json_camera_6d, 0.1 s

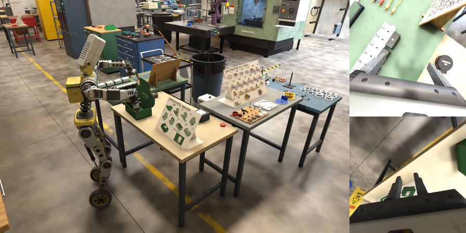R -294 -10 1977, 17 84 51, -27 -46 84, 32. L -449 -431 2703, 23 58 78, 87 24 -43, 110. Base. Camera 1120, 0 -88 -48
{"right": {"position": [-0.294, -0.010, 1.977], "rotation": [-0.950, 0.276, -0.147, -0.266, -0.465, 0.845], "gripper": 0.032}, "left": {"position": [-0.449, -0.431, 2.703], "rotation": [0.438, -0.780, 0.447, 0.869, 0.240, -0.433], "gripper": 0.110}, "base": [0.000, 0.000, 0.000]}

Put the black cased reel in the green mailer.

{"right": {"position": [-0.294, -0.010, 1.977], "rotation": [-0.951, 0.275, -0.144, -0.262, -0.464, 0.846], "gripper": 0.032}, "left": {"position": [-0.449, -0.431, 2.703], "rotation": [0.438, -0.781, 0.446, 0.869, 0.239, -0.433], "gripper": 0.110}, "base": [0.012, -0.001, -0.108]}
